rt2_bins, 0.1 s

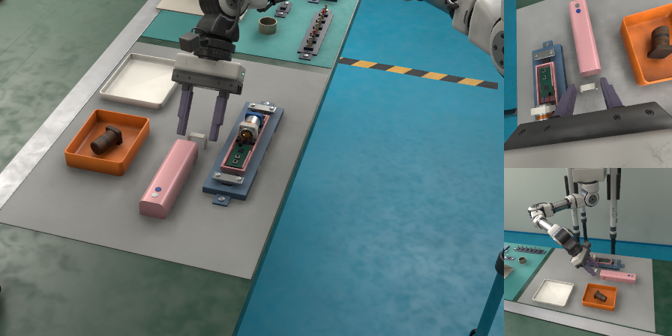R 750 108 29, 5 63 -78, 100 -8 0, 45. Base. Camera 493 1120 792, 12 -77 -63, -98 -18 3

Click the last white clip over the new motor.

0 128 128 126 128 128 128 151 128 128 128
